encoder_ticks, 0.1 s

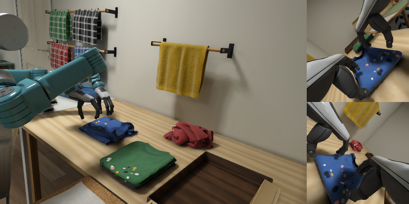R joints 132 -1 -112 101 92 -111 158, 509 -75 84, 9 -19 -98, 42 -88 21, 62, tips 15 9 125, 21 85 125, 4 85 125. L joints 102 10 -78 54 120 -67 -62, 628 -43 68, -3 -21 -98, 12 97 -21, 61, tips 15 -8 124, 21 -85 125, 4 -85 125. Torso joints 115. Base. Camera -78 -877 462, 77 57 -28, 61 -79 8
3555,2041,773,3199,3096,785,3843,62,15,9,125,21,85,125,4,85,125,3214,2160,1155,2657,3419,1283,1347,61,15,-8,124,21,-85,125,4,-85,125,115,0,0,2048

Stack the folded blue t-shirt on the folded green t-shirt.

3495,2017,788,3152,3078,751,3873,61,15,9,125,21,85,125,4,85,125,3202,2160,1152,2661,3415,1293,1342,62,15,-9,124,21,-84,125,4,-84,125,116,0,0,2048
